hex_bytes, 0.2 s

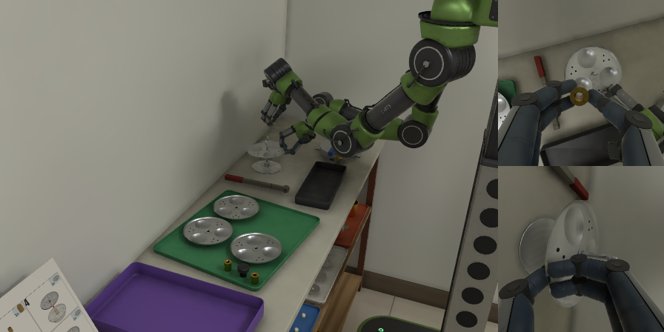R 120 871 1907, -87 50 -5, -50 -87 -2, 0, tips 0 -27 146, 12 -22 114, -12 -23 113. L 92 745 1859, -28 93 26, 68 0 73, 11, tips 0 15 145, 12 -14 147, -12 -13 146. Base. Camera 964, 1 45 89, 100 -2 0

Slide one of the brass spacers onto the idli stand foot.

80671389285B7FE7FAFFF800800800800800800800800800800800800800800800FFF800800800800800800800800800800800800
